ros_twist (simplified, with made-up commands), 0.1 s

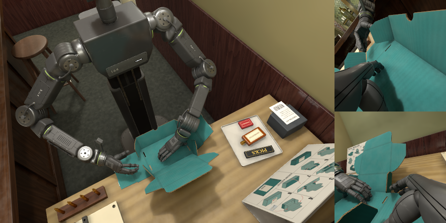R 412 -171 903, -2 86 -51, 99 9 10, 81, tips 13 -10 103, 18 85 105, 4 89 106, -11 90 102, -24 88 86. L 449 18 847, 9 -1 -100, 4 100 -1, 81, tips 13 31 89, 18 -110 89, 4 -111 90, -11 -111 88, -26 -105 69. Base. Camera 887 -135 1818, -55 20 -81, 47 88 -10

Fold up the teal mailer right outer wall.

right_twist: {linear: {x: -0.101, y: -0.022, z: -0.031}, angular: {x: -0.30, y: -0.59, z: -0.17}}
right_gripper: {position: 0.081}
right_thumb: {thumb_x: 0.000, thumb_y: 0.000, thumb_z: 0.000}
right_index: {index_x: 0.000, index_y: 0.000, index_z: 0.000}
right_middle: {middle_x: 0.000, middle_y: 0.000, middle_z: 0.000}
right_ring: {ring_x: 0.000, ring_y: 0.000, ring_z: 0.000}
right_little: {little_x: 0.000, little_y: 0.000, little_z: 0.000}
left_twist: {linear: {x: 0.000, y: 0.000, z: 0.000}, angular: {x: 0.00, y: 0.00, z: 0.00}}
left_gripper: {position: 0.081}
left_thumb: {thumb_x: 0.000, thumb_y: 0.000, thumb_z: 0.000}
left_index: {index_x: 0.000, index_y: 0.000, index_z: 0.000}
left_middle: {middle_x: 0.000, middle_y: 0.000, middle_z: 0.000}
left_ring: {ring_x: 0.000, ring_y: 0.000, ring_z: 0.000}
left_little: {little_x: 0.000, little_y: 0.000, little_z: 0.000}
cmd_vel: {linear: {x: 0.000, y: 0.000}, angular: {z: 0.00}}
